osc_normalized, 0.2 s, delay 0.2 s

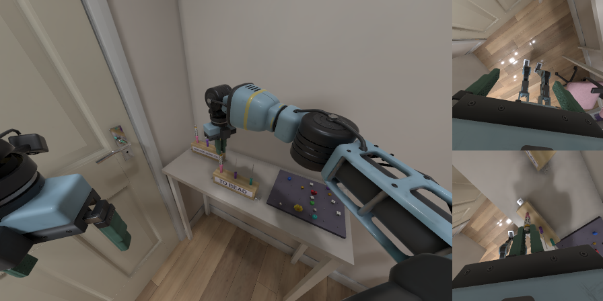R 665 -125 981, 0 0 -100, 29 -96 0, 11. L 329 160 1097, 0 0 -100, 0 -100 0, 110. Base. Camera 193 -22 1338, 78 -20 -60, -25 -97 0

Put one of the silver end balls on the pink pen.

[0.000, 0.001, 0.008, 0.000, 0.000, 0.000, 0.85, 0.000, 0.000, 0.000, 0.000, 0.000, 0.000, -1.00, 0.000, 0.000, 0.000]
